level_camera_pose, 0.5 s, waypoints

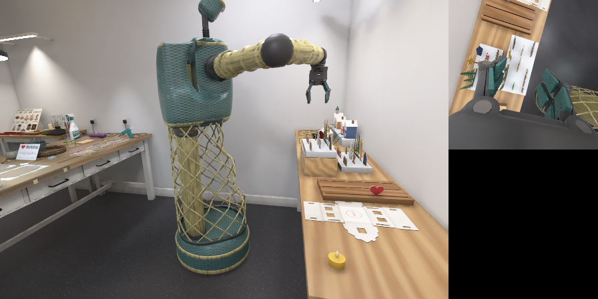R 462 93 1193, -10 90 -41, -97 0 25, 70. Base. Camera 434, -1 27 96, 100 5 0
R615523548490590459403500525070 B500500500

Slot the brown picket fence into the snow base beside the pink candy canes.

R615523549489591459403500525070
